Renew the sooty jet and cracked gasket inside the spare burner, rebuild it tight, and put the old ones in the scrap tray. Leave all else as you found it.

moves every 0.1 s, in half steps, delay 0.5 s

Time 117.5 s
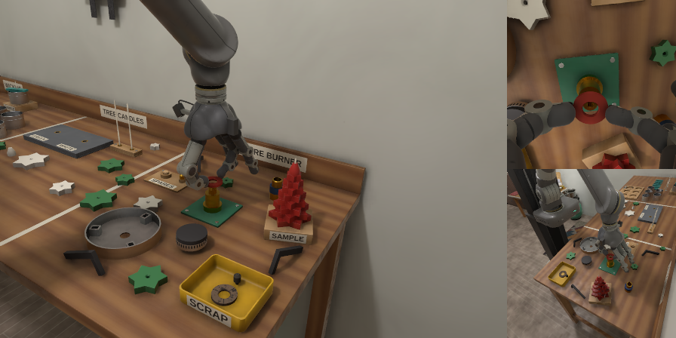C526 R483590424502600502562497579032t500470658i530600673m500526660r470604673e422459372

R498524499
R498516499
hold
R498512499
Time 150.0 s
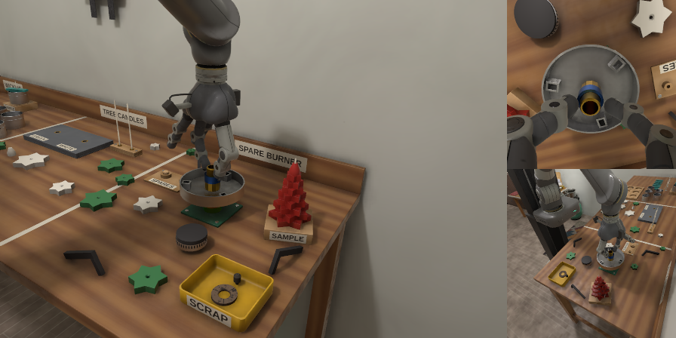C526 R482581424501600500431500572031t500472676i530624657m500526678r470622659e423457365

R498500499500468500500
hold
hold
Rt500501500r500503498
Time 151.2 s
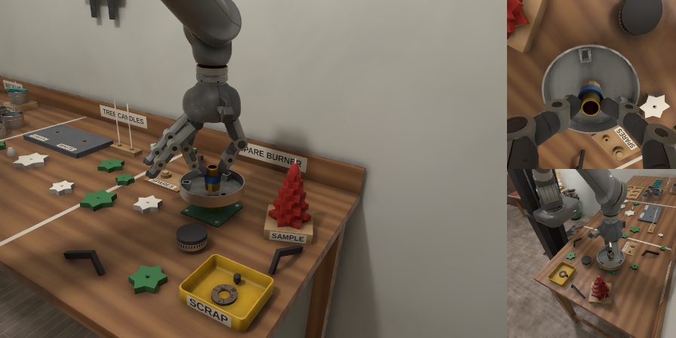C526 R482581424500600500406500466022t500476676i530624657m500521678r470624657e428458360

R498498499501512498500t500534482i500492506m500451468r500492506
R498498499501532498500i500492506r500492506
R498498499500558500500i500492505r500492505
R498498499500584500500i500492505r500492505
R497498501498598499500i500492505r500492505
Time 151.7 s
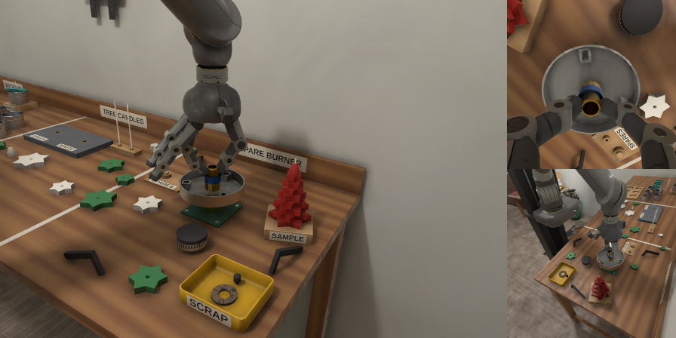C526 R482581424500600500406500466017t500478675i530618663m500518677r470618662e428458360

R497498501498600499500i500492504r500492505
R497498501501600498500
R498498499501600498500
R500498500500602500500i500495502e484502525
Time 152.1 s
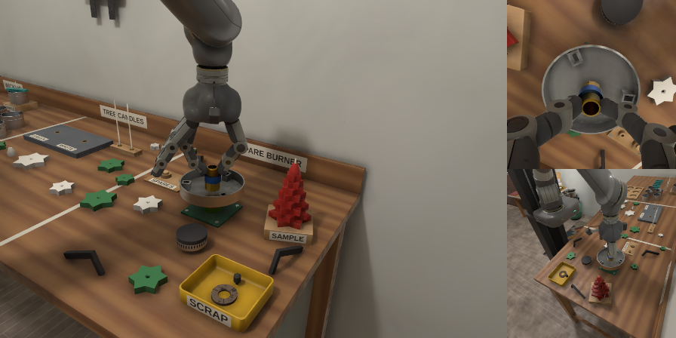C526 R482581424500600500400500500017t500478675i530608670m500518677r470608669e427458361

R500498500500604500500
R500498500500604500500
R500498500500606500500
R500498500498606499500
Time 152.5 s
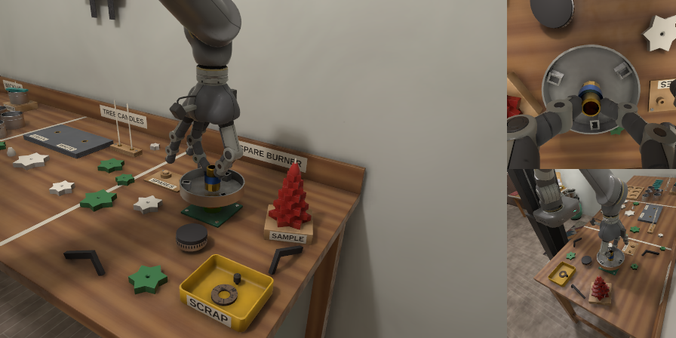C526 R482581424500600500429500570017t500478675i530599674m500518677r470600675e424457365

R500498500498606499500
R500498500500606500500
R500498500500606500500
R501498498500606500500
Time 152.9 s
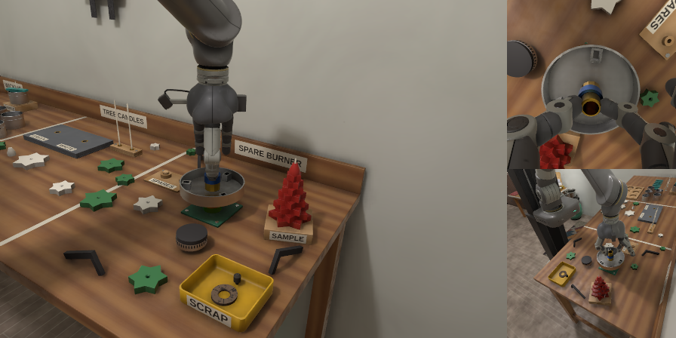C526 R483581424499600500501500600017t500478675i530595676m500518677r470599675e420457369

R501498498500606500500
R501498498498604499500
R501498498498606499500
R499498497500606500500
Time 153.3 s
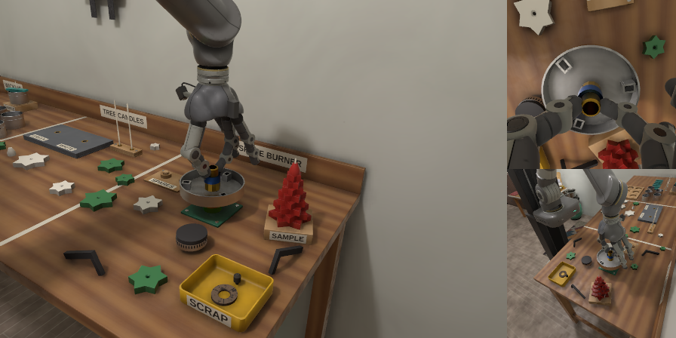C526 R483581424500600500574500567017t500478675i530595676m500518677r470599675e417458373

R499498497500606500500
R499498497500606500500
R499498497500606500500
R499498497500606500500
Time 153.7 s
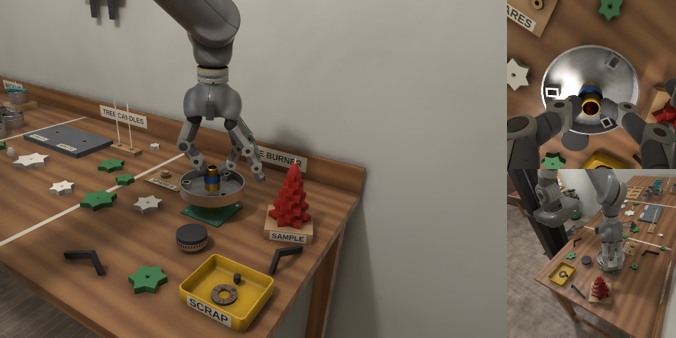C526 R483581424500600500600500491017t500478675i530595676m500518677r470599675e413458377

R499498497501606498500
R497498496501606498500
R497498498500606500500
R497500498500606500500
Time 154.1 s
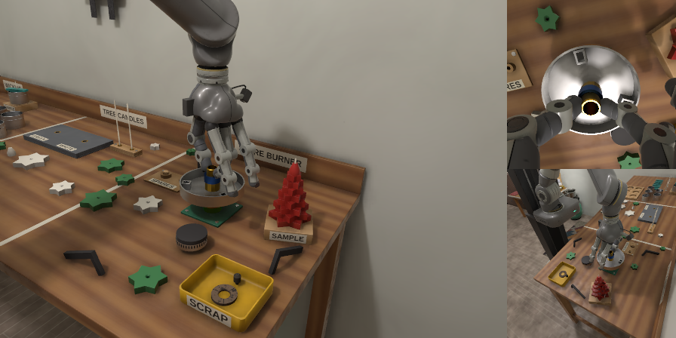C526 R483581424500600500561500421017t500478675i530595676m500518677r470599675e409460382

R497498498500604500500
R497498498500604500500e472530546
R497500498501606498500
R497500498501606498500
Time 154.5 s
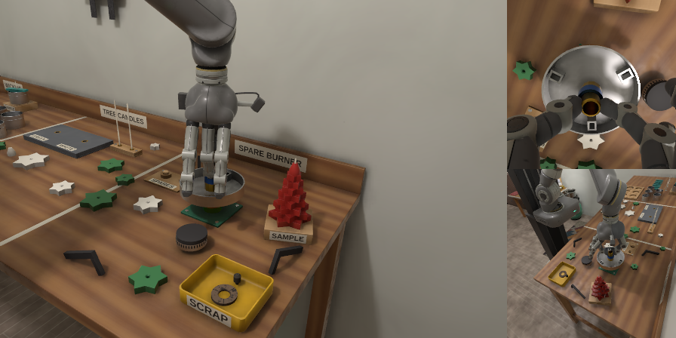C526 R483581424500600500483500401017t500478675i530595676m500518677r470599675e404462388

R498500499500606500500
R498500499500588500500
R498498499501546498500
hold
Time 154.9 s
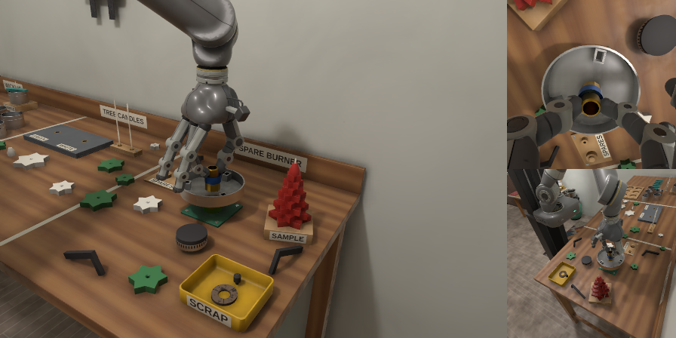C526 R482581424500600500416500445017t500478675i530595676m500518677r470599675e398467397

hold
Rt500529486m500456475
Rt500513495m500480492
Rt500499500m500500501
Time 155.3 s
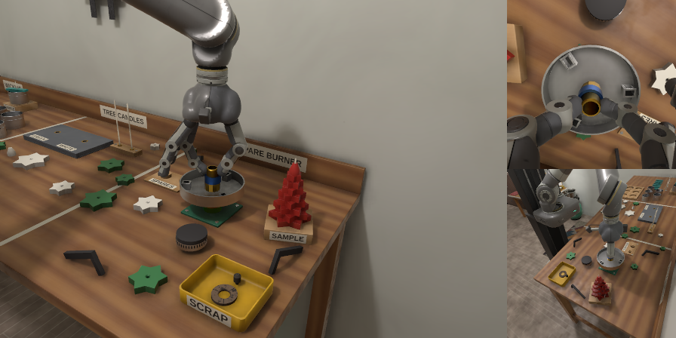C526 R482581424500600500401500513017t500478675i530595676m500518677r470599675e392475407

Rt500498500m500501500
R498500499t500497500m500502500
Rm500502499
Rt500498499m500502499
Rt500499500
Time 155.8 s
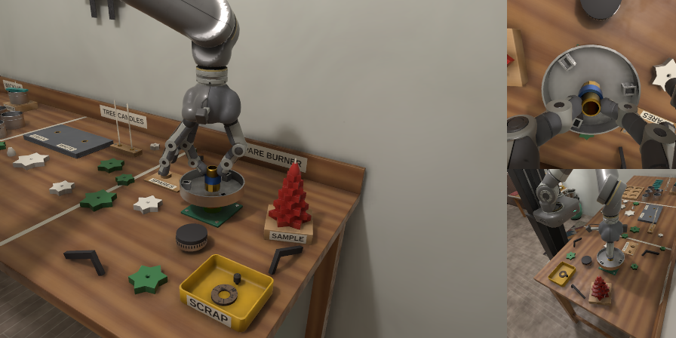C526 R482581424500600500401500514018t500477675i530595676m500519677r470599675e391476407

R497500498500498500500i500510495m500503500r500508495
R497500498500462500500t500499501i500519489m500503501r500514491
R499500497500418500500t500499501i500520488m500503501r500519487
R500498496500396500500i500517489r500515489
R499498497500392500500t500499500i500510493r500510492
R498500499500392500500i500507494r500506495
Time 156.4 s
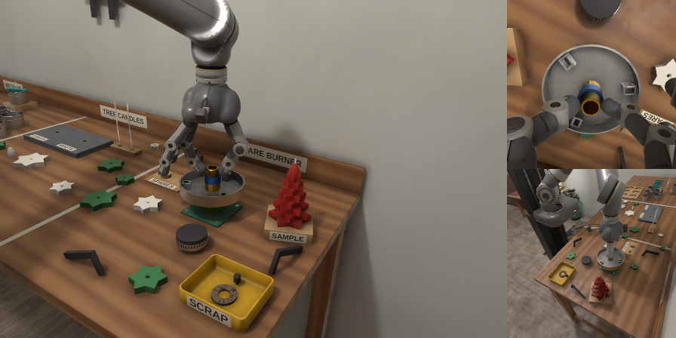C526 R482581424501600500401500514025t500474675i530595676m500522677r470599675e391476407

R501500498500392500500i500504496r500504497
R501500498500392500500i500504497r500503498
R499498497500392500500
R498498499500392500500i500501499
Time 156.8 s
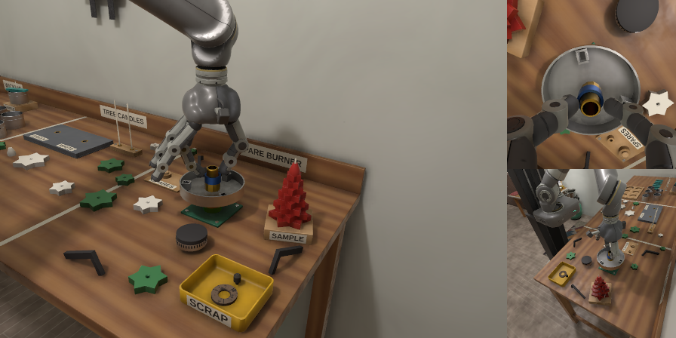C526 R482581424500600500407500463029t500472676i530616664m500525678r470617663e395470401

R498500499500392500500
R500500500500392500500
R500500500500392500500
R498500499500392500500r500500499
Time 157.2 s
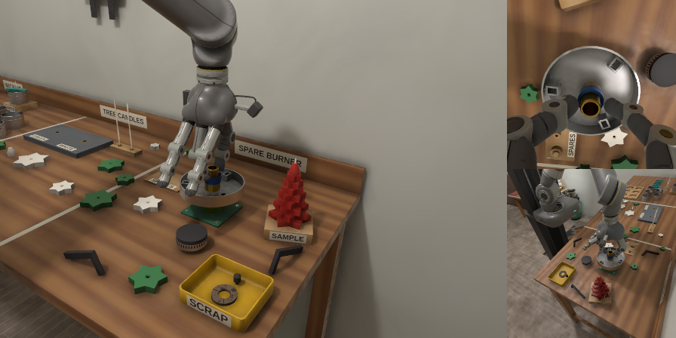C526 R483581423500600500467500406030t500472676i530623658m500526678r470624657e402464392

R498500499500392500500
R498500499500392500500r500501499
R500500500500392500500r500503497
R500498500500394500500r500503497
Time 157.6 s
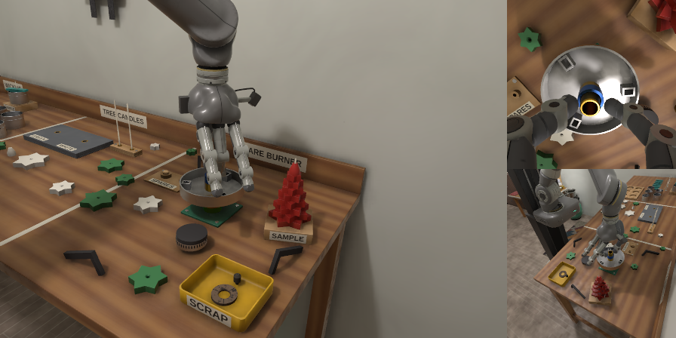C526 R483581424500600500549500413030t500472676i530624657m500526678r470624657e407460385

R498498499500396500500r500505496
R498500499500396500500
R496500500499396502500
R497500501499398502500r500503497
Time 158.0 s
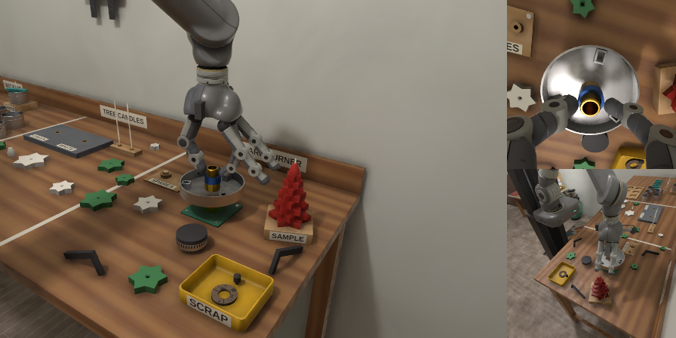C526 R483581424501600500598499479030t500472676i530624657m500526678r470621661e412458379

R498500499500398500500
R498500499500398500500
R497500498500396500500r500503497
R497500498500396500500
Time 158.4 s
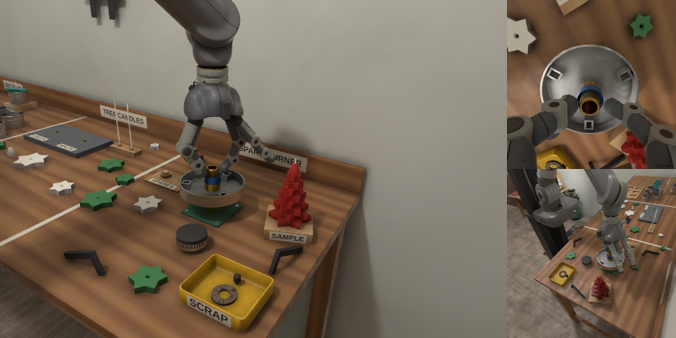C526 R483581424501600500582499557030t500472676i530624657m500526678r470622659e416458374

R497500498500398500500
R497500498500398500500
R498500499500398500500
R499500497500396500500
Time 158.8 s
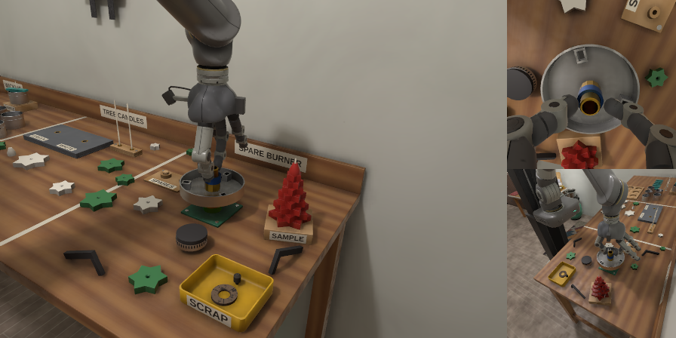C526 R483581424500600500516500599030t500472676i530624657m500526678r470622659e419457370

R497500496500396500500
R497500498500398500500
R498500499500398500500
R499500497500404500500
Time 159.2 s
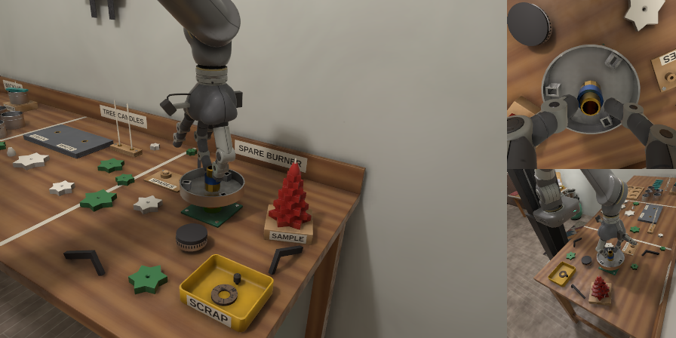C526 R482581424500600500440500580030t500472676i530624657m500526678r470622659e423457366

R499500497500440500500
hold
hold
hold
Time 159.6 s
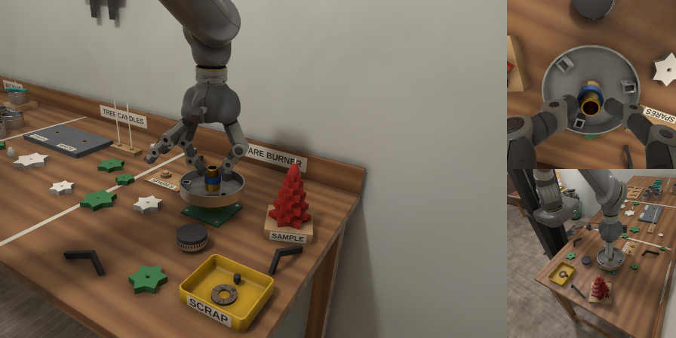C526 R482581424500600500401500512030t500472676i530624657m500526678r470622659e426457362

Rt500504500m500497500r500502498
Rm500491500
Rt500504500m500496500
Rt500504500m500496500r500503497
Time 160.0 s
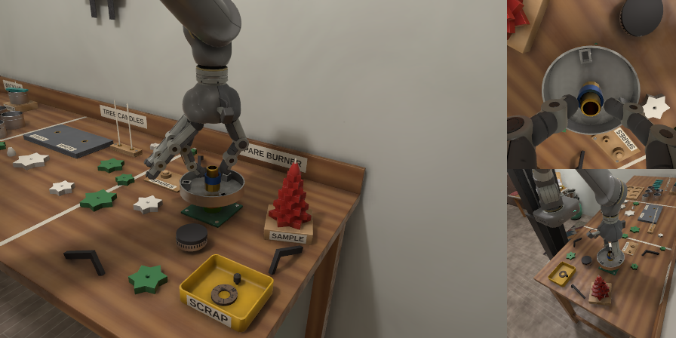C526 R482581424500600500406500466030t500472676i530624657m500526678r470622659e428458360

Rt500499500m500499500
Rt500512496i500497503m500480492r500502498
Rt500526488i500494505m500461479r500498501
Rt500535482i500493506m500450467r500495504
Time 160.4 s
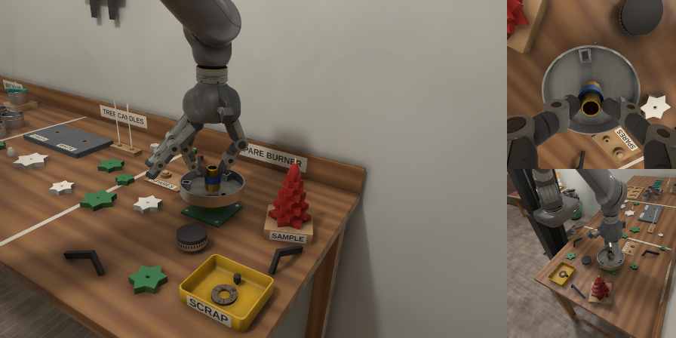C526 R482581424500600500406500466023t500475676i530624657m500521678r470621660e428458360

R498498499500502500500i500492506m500451468r500494505
R498498499500520500500t500534482i500492506m500451468r500495504
R498498499501542498500i500492506r500496503
R497498501501568498500i500492505
R497498501500590500500i500492505r500498502
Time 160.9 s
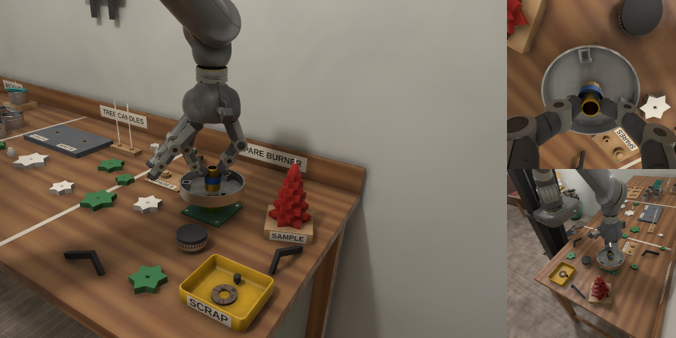C526 R482581424500600500406500466017t500477675i530620660m500518677r470617664e428458360

R499498502500600500500i500492505
R499498502501602498500i500492505
R499498502501600498500i500492504r500497502
R500498500500600500500r500496503
